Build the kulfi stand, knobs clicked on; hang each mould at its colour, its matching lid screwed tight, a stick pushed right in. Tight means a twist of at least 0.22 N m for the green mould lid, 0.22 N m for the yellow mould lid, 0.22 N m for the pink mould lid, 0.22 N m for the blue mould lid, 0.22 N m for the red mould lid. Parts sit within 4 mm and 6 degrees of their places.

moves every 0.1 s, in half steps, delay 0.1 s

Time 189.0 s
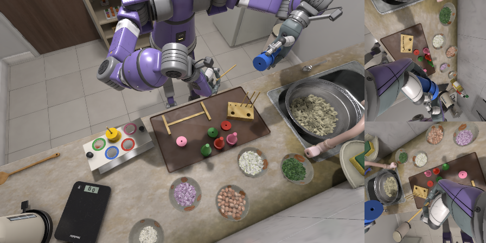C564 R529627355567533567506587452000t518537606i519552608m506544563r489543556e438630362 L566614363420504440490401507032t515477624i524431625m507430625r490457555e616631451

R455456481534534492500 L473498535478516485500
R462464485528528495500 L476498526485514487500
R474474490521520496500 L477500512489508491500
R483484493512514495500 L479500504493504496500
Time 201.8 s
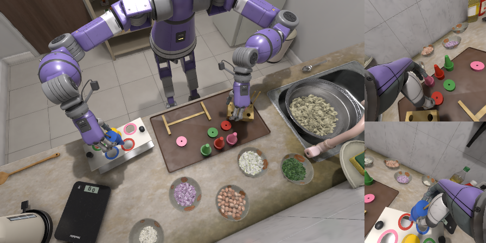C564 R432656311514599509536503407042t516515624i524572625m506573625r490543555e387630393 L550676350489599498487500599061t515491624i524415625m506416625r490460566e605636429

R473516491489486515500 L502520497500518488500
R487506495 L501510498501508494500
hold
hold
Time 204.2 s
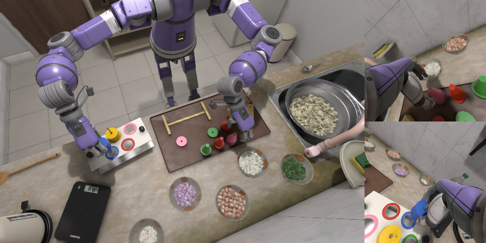C564 R424661307502600500546499411042t516515624i524572625m506573625r490543555e386630396 L555682327500600499434501575061t515491624i524415625m506416625r490460566e584637408

R500528500499500497500 L501540498501500498500
R500538500 L500554500
R499544502 L500560500
R499546502 L500560500
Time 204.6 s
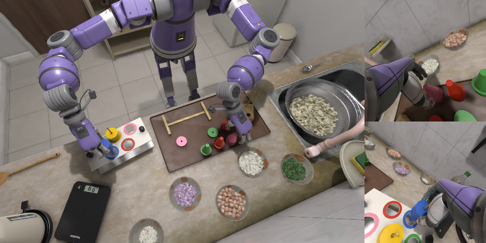C564 R424667307503600499546498411042t516515624i524572625m506573625r490543555e385630397 L555691328501600500434501575061t515491624i524415625m506416625r490460566e583641408

R500544500499500497500 L500558500502500501500t500496500i500503500m500503500
R500540500 L500550500t500494500i500505500m500505500
R500534500500500500500 L500538500i500505500m500505500
R500526500 L500522500t500495500i500505500m500505500
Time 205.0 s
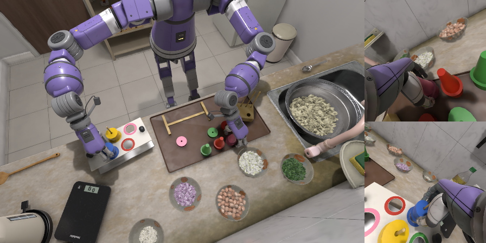C564 R424676307504600499546497411042t516515624i524572625m506573625r490543555e384632398 L555703327500600501434500575055t515488624i524418625m506418625r490460566e581646409

R500518500t501525495i498486497m500488497 Lt500496500i500505500m500505500
R500510500t500509499i499495499m500496499 Li500505500m500505500
R500504500t500499500i500501500m500501500 Lt499496500i500505500m500505500
Rt500499500i500501500m500501500 Li500505500m500505500
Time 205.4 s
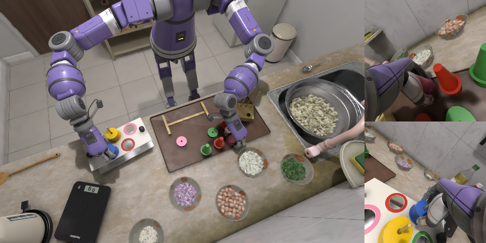C564 R424680307504600499546497411043t516515624i524572626m506573626r490543555e384633398 L555706328500600501434500575044t516483624i524424625m506425625r490460566e581647409

Rt500499500i500502500m500502500 Lt500496500i500504500m500505500
Rt500498500i500502500m500502500 Lt500501500i500501500m500499500
Rt500495500i500507500m500506500r500499502 Lt501489498i499504499m500504498r500500499
Rt500494500i500510500m500510500r500499505 Lt502477495i499509498m500510497r500500497
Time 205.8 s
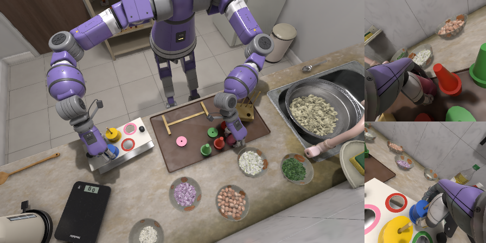C564 R424681307504600499546497411048t516513624i524575626m506576626r490543555e384633398 L555706328500600501434500575039t515482624i524428625m506428626r490460566e581647409

Rt500497500i500508500m500507500r500498507 Lt503468491i498514497m499515495
Rr500498506 Lt502471491i498515496r500500497
Rt500501500i499500500r500499505 Lt502471491i498516496m499517494r500500497
hold
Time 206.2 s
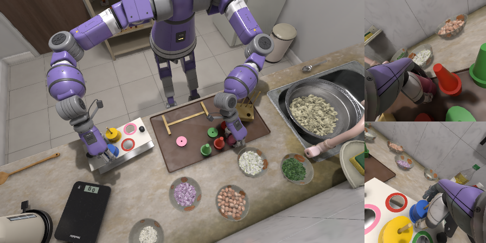C564 R424681307504600499546497411061t516508624i524585626m506584626r490541562e384633398 L555706327500600501434500575034t515477624i523429625m506429625r490460563e581647409

Rr500500502 Li499516496r500500497
Lm500516495
Rr500500501 Lr500499497
hold
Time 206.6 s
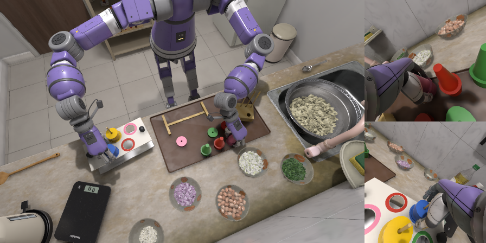C564 R424681307504600499546497411060t515509624i523584626m506584626r490540565e384633398 L555706327500600501434500575033t515478624i524430625m506429625r490459559e581647409

hold
R500492500 L500492500m500516494r500499498
R500484500 L500482500
R500470500 L501466503500498504500
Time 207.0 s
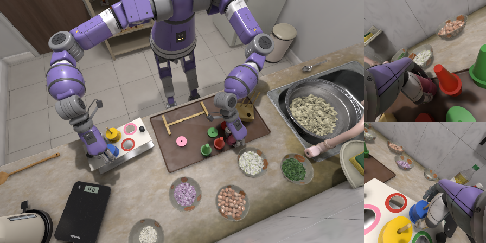C564 R424679307504600499546497411060t515509624i523584626m506584626r490540566e384632398 L555704327500600500434500575033t515478624i524430625m506429625r490458557e581647409

R500458500 L500454504498496511500
R503448502 L498442508496494523500
R511450504t500498500i500502500m500502500e500486496 L497440514495492536500
R528460507500498500500 L496438519494488550500
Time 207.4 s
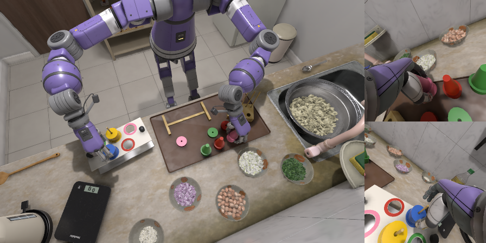C564 R424670308504600499546497411060t515509624i523584626m506584626r490540566e384631398 L554694329488599498432493573033t515478624i524430625m507429625r490458556e585643410

R546480512500496500500 L493442521496484560500
R566502517499494502500 L492440523499484566500
R582520522501492503500 L491438525502484568500
R592530525502492501500 L489438524508484567500
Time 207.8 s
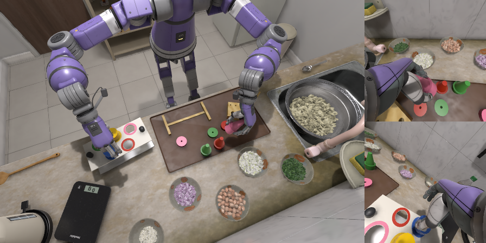C564 R436667311503600499549497413064t515507624i523586626m506586626r490540566e385631396 L551680333447584492434464565033t515478624i524430625m507429625r490458556e595644418

R595534527500492500500 L489436524513484565500
R598536526500492500500 L485434526520484565500
R596536525500492500500 L482434527524484562500
R596536525499490502500 L482430527531482559500
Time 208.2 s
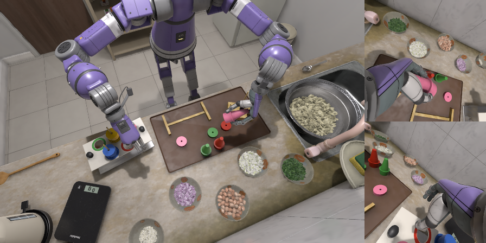C564 R456675316502600499554498416064t515507624i523586626m506586626r490540566e390637391 L547665339414551491452429551033t515478624i524430625m507429625r490458556e599645424

R593538526501490503500 L481428528538482554500
R591542527502492501500e543534469 L478424531543480550500
R586550524500492500500 L475422532546478545500
R580556521500492500500 L475420532549476540500
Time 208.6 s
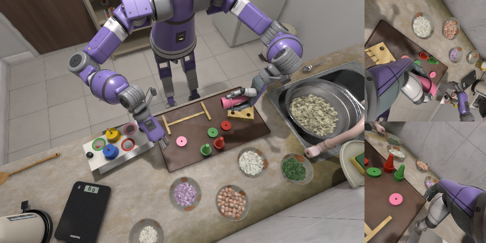C564 R476684322501600500559499420064t515507624i523586626m506586626r490540566e399645384 L542647345403517485480404521033t515478624i524430625m507429625r490458556e600645425

R578560521500492500500 L474416533552474534500
R568554518499494502500 L473414535554472531500
R556544516499494502500 L473414535554472526500
R539534513 L475420532551474520500
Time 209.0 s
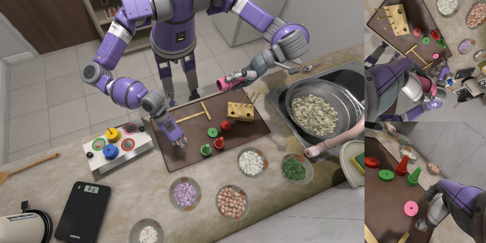C564 R492695326500600499564500423064t515507624i523586626m506586626r490540566e409654380 L536628352405501469505402481033t515478624i524430625m507429625r490458556e601640424

R524522507500498500500 L478430527544476516500
R511510504 L484450521532482512500
L490470513519488506500
L497486505510494503500
